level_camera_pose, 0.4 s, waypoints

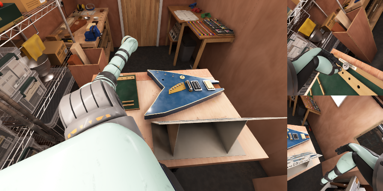R 284 31 124, 0 100 0, 87 0 50, 81, tips 13 -10 103, 18 89 104, 3 90 105. L -169 504 701, 0 100 -1, 97 0 -24, 1, tips 13 -31 104, 20 -46 106, 5 -44 106. Base. Head 60 49. Camera 605, 0 75 66, 100 0 0
R571508281500600500587500550081t500500500i500500500m500500500 L458626425500600499597500476001t500500500i500500500m500500500 B500500500 E500500

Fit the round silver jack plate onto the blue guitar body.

L451630422500600499597500476036t500518500i500482500m500479500 E499499
